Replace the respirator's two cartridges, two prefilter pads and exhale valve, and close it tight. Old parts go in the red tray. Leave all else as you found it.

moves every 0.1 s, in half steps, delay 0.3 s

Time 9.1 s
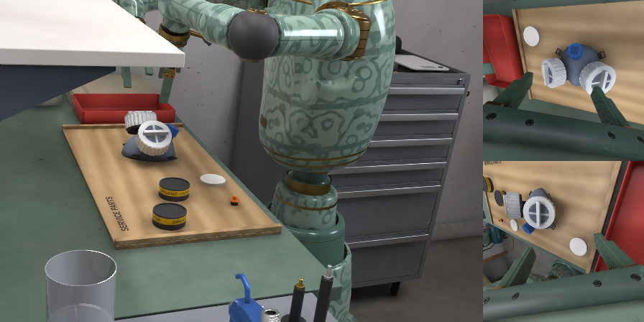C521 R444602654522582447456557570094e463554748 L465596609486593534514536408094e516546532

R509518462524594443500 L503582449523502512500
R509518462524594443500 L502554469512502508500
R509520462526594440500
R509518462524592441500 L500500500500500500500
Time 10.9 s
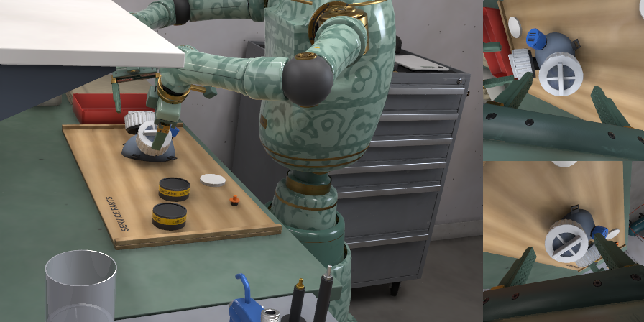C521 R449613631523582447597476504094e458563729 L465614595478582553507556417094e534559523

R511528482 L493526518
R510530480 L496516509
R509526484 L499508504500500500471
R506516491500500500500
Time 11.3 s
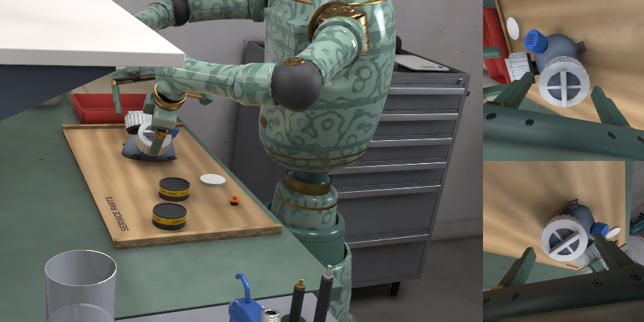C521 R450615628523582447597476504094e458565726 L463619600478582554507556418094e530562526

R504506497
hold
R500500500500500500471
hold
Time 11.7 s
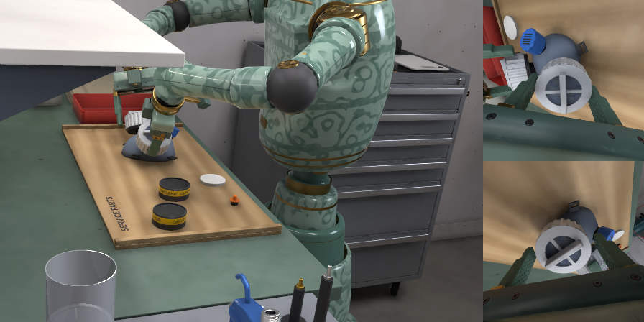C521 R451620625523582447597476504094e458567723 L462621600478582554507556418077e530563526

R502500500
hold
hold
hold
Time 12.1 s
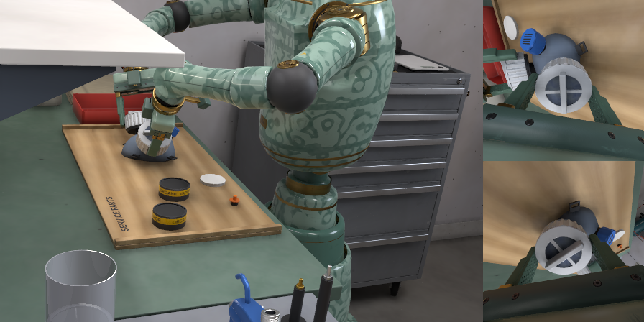C521 R451620625523582447597475504078e458567723 L462621600478582554507556418077e530563526

R502500500490462524500 L502500502510462476500
R502500500479424549500 L502500502521424449500
R502500500473404562500 L500500500527402436500
R500500502473402564500 L498500500527402436500
R502500500473404564500 L498500500527402438500
R502500500473404562500 L498500500527402436500
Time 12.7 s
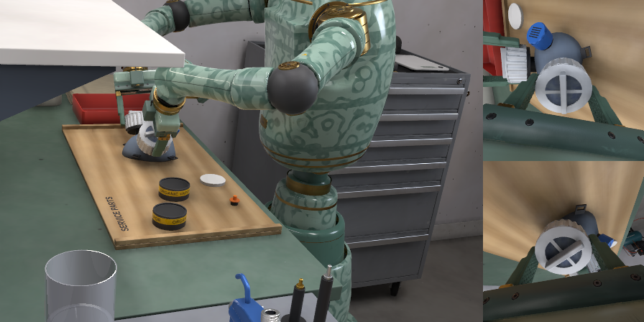C521 R451620625524582448589504546078e458566723 L463621600479582554556555438077e530564526

R502500500475404562500 L500500502525404436500
R502500500475406562500 L500500502525404436500
R500500500475406562500 L500500502525404438500
R500500502475404562500 L500500502527404436500
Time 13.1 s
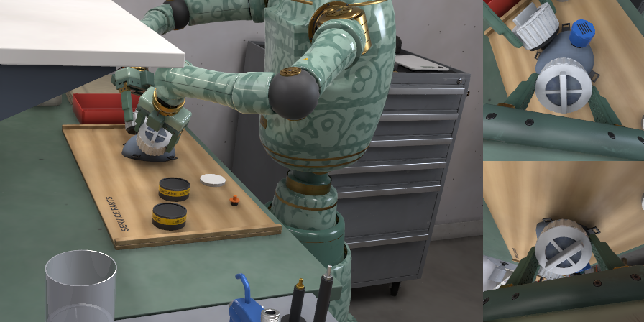C521 R451620625523582447528546584078e457565723 L463621600478581554597524503077e531566526

R500500502475404562500 L500500502527406436500e498504502
R500500502475404562500 L500500502527404436500
R500500502475404562500 L500500502527404436500
R500500500475406562500 L500500502527404436500
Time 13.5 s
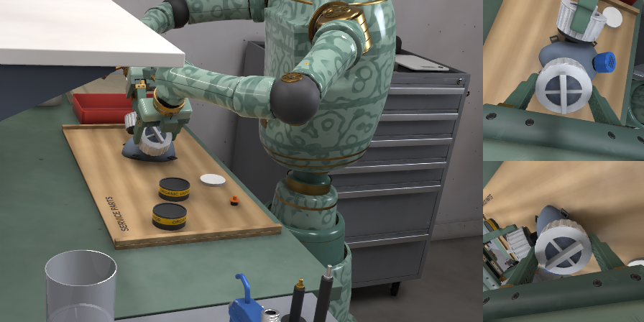C521 R451620625523581447450557565078e457564723 L463621600478581554572476566077e532568527

R500500500475406562500 L500500502527406436500
R500500502475404564500 L500500502527404438500
R500500502475404564500 L500500502527404438500
R500500500475406562500 L500500502527404438500
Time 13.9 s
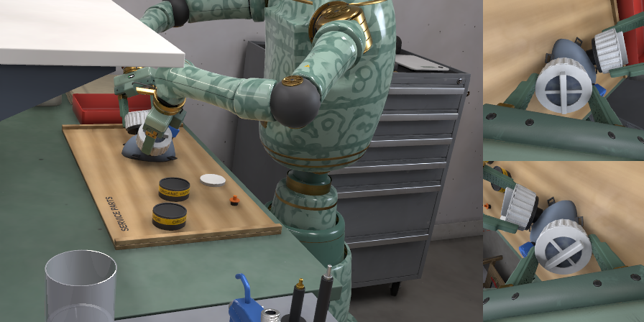C521 R451620625524581447407535512078e457563723 L463621600478582553507447585077e532571527

R500500500475406562500 L500500500527404438500
R500498500475404562500 L500500500529404438500
R498498500475406562500 L500500500527404438500
R498500502475406562500 L500500500527404438500
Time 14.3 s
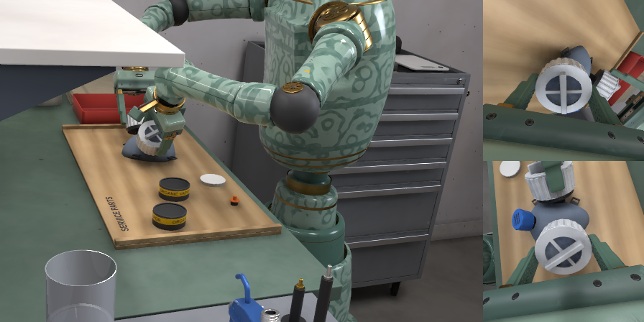C521 R451620625524582447417488445078e457562723 L463621600478582553432448552077e533574528

R500500502473406562500 L500500502527404438500e503510504
R500500500473406562500 L500500500527404438500
R500498500473404562500 L502500500527402438500
R500498500476410557500 L502500500526410442500
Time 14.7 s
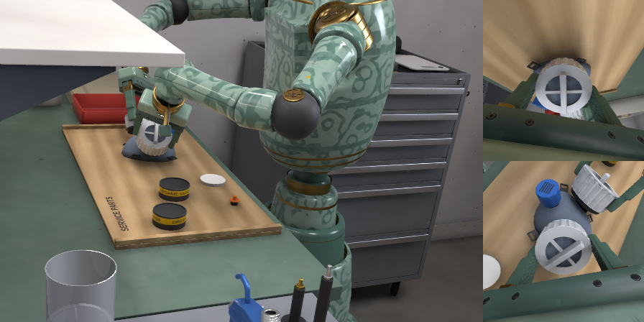C521 R451620625523582448483450415078e457561723 L463621600478582553402485484077e533577529

R500498500485444537500 L502500500515442463500
R500498502493478516516 L502500500505478485517
hold
L500500502
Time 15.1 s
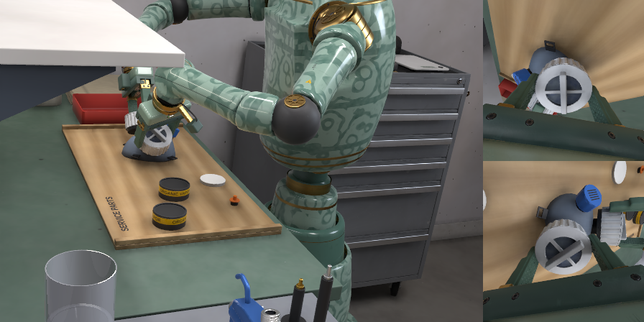C521 R451620625523582448556445438078e456561722 L463621600478582554436529429077e534580530

R500500500
hold
hold
hold
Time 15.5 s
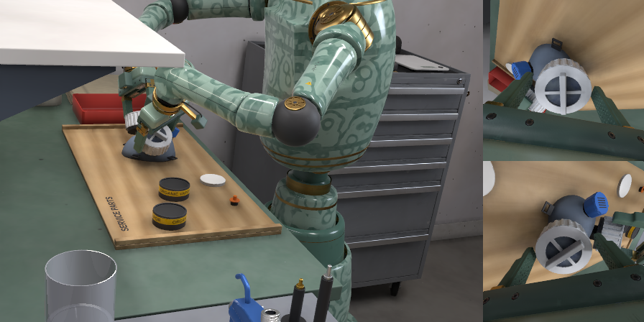C521 R451620625523582447560446441094e456561723 L463621600479582553440532427094e534580530

R502498500512540475500 L502498500491538526500
R502498500521578449500 L500498500481576550500
R502498500526594440500 L500500500474592560500
R500500500526594440500 L500500500474592560500
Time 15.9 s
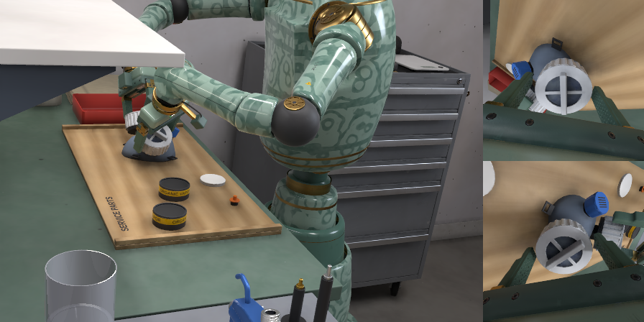C521 R451620625523582448550444434094e456561723 L463621600478582553431526433094e534579530

R500500500525596438500e500496500 L500498500474592560500
R500500502525596438500 L502498500475594562500
R502498502527596438500 L502500500473594562500
R502500500528596440500 L502500500473594562500
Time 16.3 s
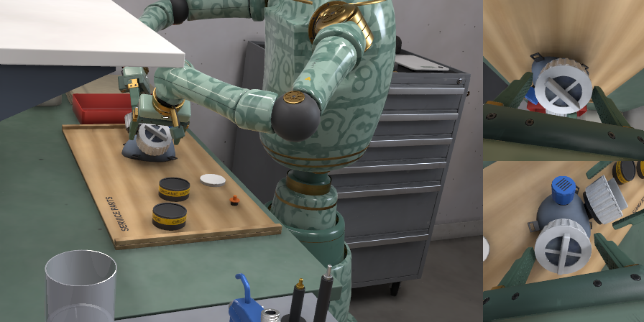C521 R451620625523582447472454416094e457561723 L462621600478582554402480491094e533576529

R500500500526596440500 L500498500474594560500
R500498500525596438500 L500498500474594560500
R500498502525596438500 L500498502475594562500
R502500500526596440500 L500498500475592562500
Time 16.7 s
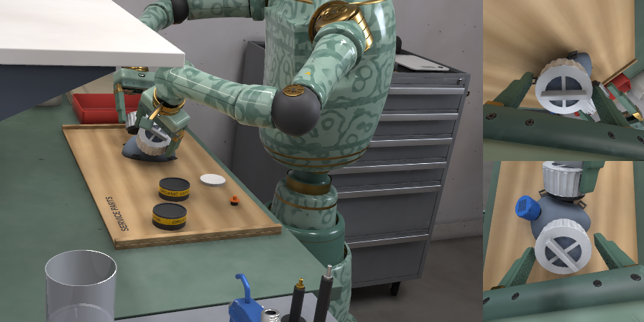C521 R451620625523582448412495454094e457561723 L463621600478582554437446556094e533573528

R502500500528596440500 L502500500474592560500
R502498500527596438500 L500498500473594562500
R500498500525596438500 L500498500473594562500
R500500502526596440500 L502500500474594560500e495482495
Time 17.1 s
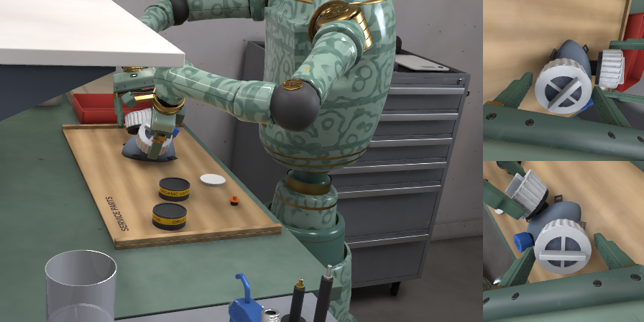C521 R451620625523582448411539523094e457562723 L463621600478582554512448584094e532571527

R500500502526596440500 L502500502474594560500
R502498500527596438500 L500498500475594562500
R502498500525596438500e500498498 L500498500474592560500
R502500500524590443500 L502500500476588557500
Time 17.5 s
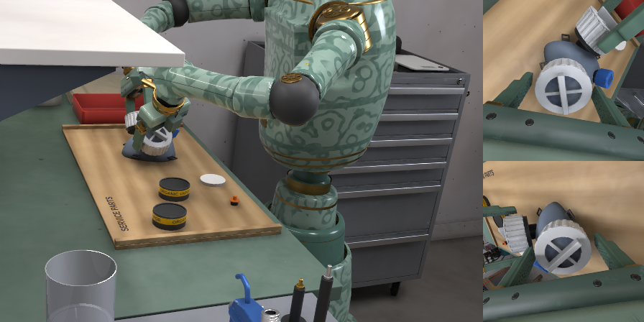C521 R451620625523582447471557577094e457564723 L463621600478582554580484557094e531568527

R500500500516558465500 L500498502485556537500
R500498500508522486471 L500500502492522514471
L500498500
hold
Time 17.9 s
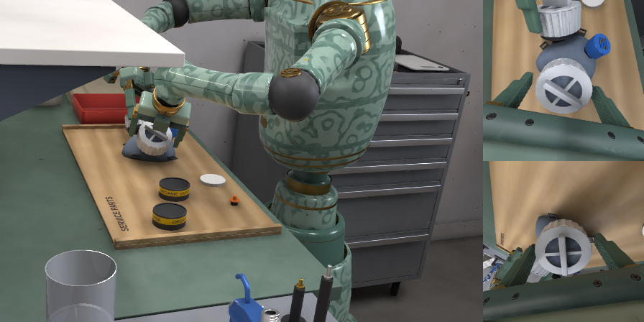C521 R451620625523582447539542582094e457564723 L463621600478581554597524504094e531566526

hold
R502498502497492505500 L500498500501492496500
R502498502488460525500 L500498500512462475500
R502498502480426546500 L502498500520428454500
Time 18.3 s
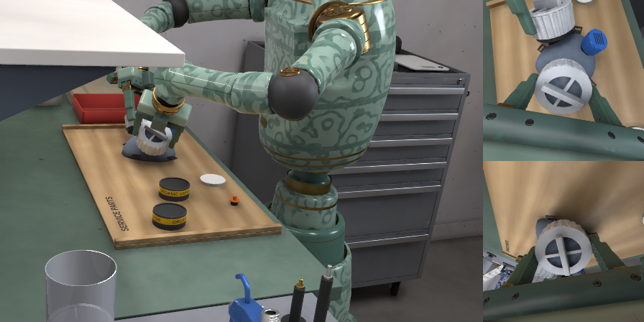C521 R451620625523582448541541582078e457563723 L463621600479582553597524502078e531566526

R500498502476408557500 L502498500526410442500
R500498502474404560500 L502498500526406440500
R502498502474404560500 L502498500526406440500
R502500502474404560500 L502498500526406440500
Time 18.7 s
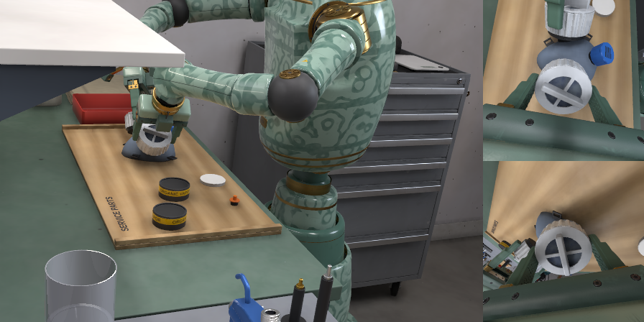C521 R451620625523582447490556582078e457563723 L463621600478582554589494544078e531567527

R502500502475404562500 L502498500527406438500
R500500502475404562500 L502498500527406438500e500506502
R500500502475402564500 L502498500525406438500
R500500502475402564500 L502498500525406438500
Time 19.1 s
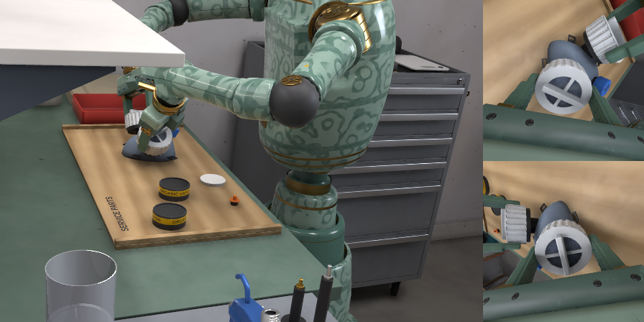C521 R451620625523582447421548539078e457562723 L463621600478582554532454583078e532570527

R500500502475404564500 L502498500527406438500
R500500502477406561500 L502498500528406440500
R500500502475404564500 L502498500525406438500
R498500502475404564500 L502498500525408438500
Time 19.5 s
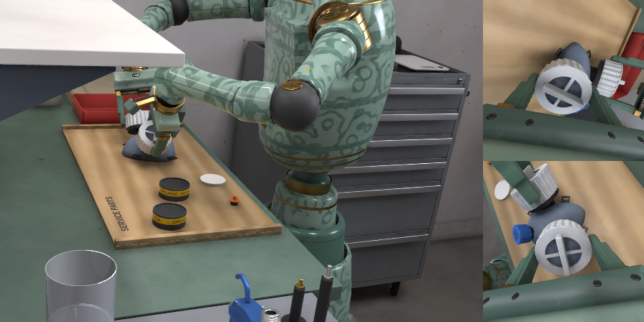C521 R451619625524581447405507469078e457562723 L463621600478582553453443567078e533572528

R498500502475406564500 L502498500526408440500
R498498502475404564500 L502498500527406438500
R498498500475406564500 L502498500527406438500
R498498500473404564500 L502498500527406438500e503510504
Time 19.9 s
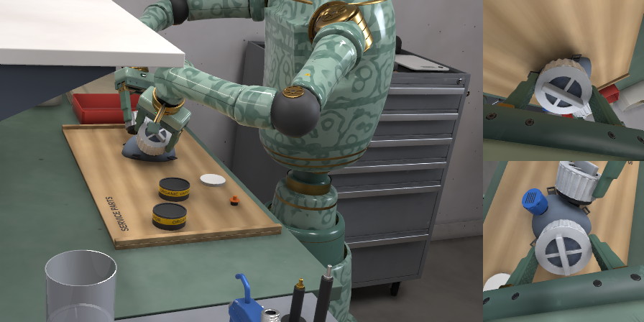C521 R451619625524581447453462420078e457561723 L463621600478582553405469508078e534575529

R500498500473404564500 L502498500525406438500
R500498500474410560500 L502496500524412443500
R498494502485444539500 L504494497515444463500
R497490507495478515500 L503490495
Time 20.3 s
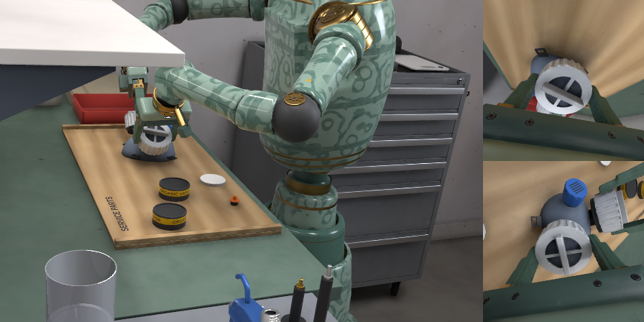C521 R451620625524582447533442425078e456561723 L463621600478582553419516443078e534578530

R494480513 L506480489502496498500
R493472518 L509474484
R496478513 L508480488
hold
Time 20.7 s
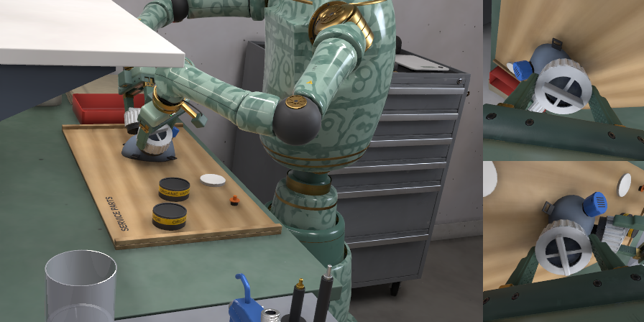C521 R450618627523582448560446441078e456559724 L463619599478582553440532427078e535578529

L500498500
hold
R501494504 L502494498
R492466522 L506478487
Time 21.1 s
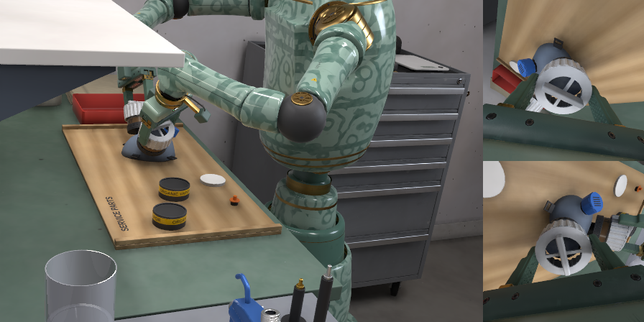C521 R450615628523582448560446441078e456558726 L464616597478582553440532427078e536577528

R478444537504504499500 L514462479496506503500
R461470530522518498500 L531472494481538516500
R445518510542536496500 L546492516463572529500
R433544498553548500500 L549502525454592535500
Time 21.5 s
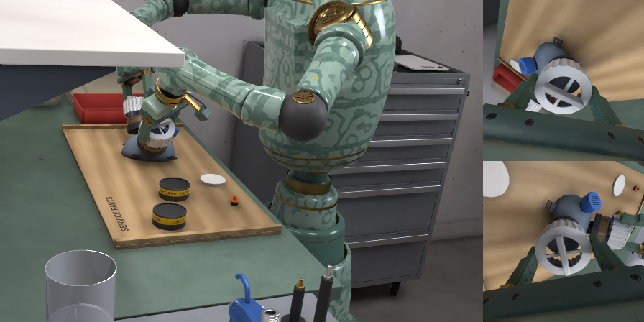C521 R447609632523582448559446440078e456554729 L465612595478582553439531427078e538574527

R429544499554552504500 L552502527453598533500
R429542501552554509500 L554502529456600526500
R433544502549552511500 L552504527459600520500
R449550499537540512500 L545514524462604515500e444466518
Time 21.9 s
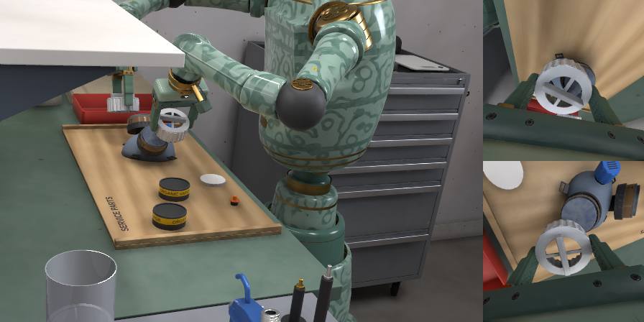C521 R434615633512596473535471411078e455547714 L475612599486591538404496473078e533569526

R467556500522526510500 L538526517465604510500
R484554501511514506500 L533538514466606504500
R496544501 L526548509468604502500
R500526500 L517560505474582501500
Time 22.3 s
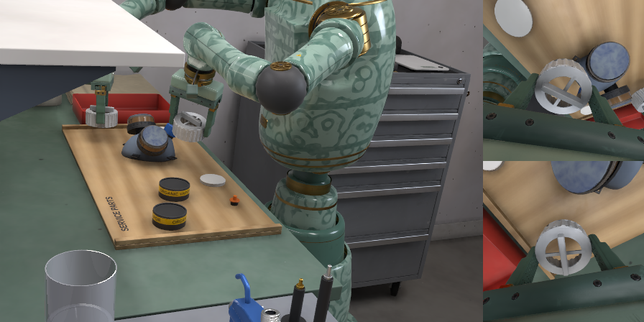C521 R423626633502600498508498400078e457549695 L485615603495598519413486548078e522563530

R500512500500500500515 L511568502484556499500
R502504500 L507558503492530499500
L504544501
L502524502
